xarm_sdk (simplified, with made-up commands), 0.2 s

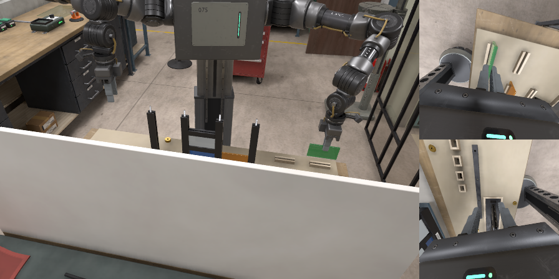R 410 -380 1185, 1 0 -100, -100 1 -1, 41. L 451 404 975, 0 0 -100, 97 -24 0, 5. Base. Camera 1350 -84 1722, -79 3 -62, 3 100 1
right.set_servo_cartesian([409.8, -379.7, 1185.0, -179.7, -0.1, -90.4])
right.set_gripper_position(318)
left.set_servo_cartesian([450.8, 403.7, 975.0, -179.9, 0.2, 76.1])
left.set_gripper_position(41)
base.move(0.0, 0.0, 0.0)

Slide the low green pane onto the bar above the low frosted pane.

right.set_servo_cartesian([409.7, -380.2, 1184.9, -179.6, 0.0, -90.4])
left.set_servo_cartesian([451.6, 372.1, 1016.8, -179.8, 0.2, 76.1])
left.set_gripper_position(2)
